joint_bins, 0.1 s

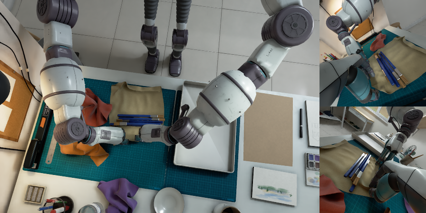R joints 65 22 -49 54 84 -75 -81, 786 -121 23, 1 1 -100, -8 100 1, 0, tips 22 50 151, 29 69 154, 6 69 153. L joints 82 28 -91 68 108 -47 -60, 759 35 44, 0 0 -100, -10 100 0, 45, tips 22 -25 154, 30 -90 155, 6 -91 154. Torso joints 529. Base. Camera 924 78 1038, -29 -3 -96, -14 99 1

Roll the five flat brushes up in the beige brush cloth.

128 128 128 128 128 128 128 0 128 128 128 128 128 128 128 128 128 123 131 134 131 133 131 121 95 128 127 128 128 129 128 128 128 128 128 128 128 128
